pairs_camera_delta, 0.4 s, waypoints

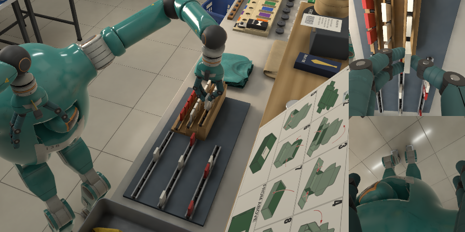R -374 38 980, -1 72 70, -80 42 -44, 126, tips 0 -75 145, 12 74 147, -12 74 147. L 112 -67 1195, -2 71 71, 92 28 -26, 3, tips 0 11 145, 12 -9 146, -12 -9 146. Camera 963, 0 -71 -70

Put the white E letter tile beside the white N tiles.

R: position x=+0 y=+0 z=+0 thumb thumb_x=+0 thumb_y=+0 thumb_z=+0 index index_x=+0 index_y=+0 index_z=+0 middle middle_x=+0 middle_y=+0 middle_z=+0 | L: position x=-1 y=+28 z=+26 rotation rx=+0.0 ry=+0.0 rz=-0.1 grip=-3 thumb thumb_x=+0 thumb_y=-15 thumb_z=-7 index index_x=+0 index_y=+11 index_z=-5 middle middle_x=+0 middle_y=+11 middle_z=-5
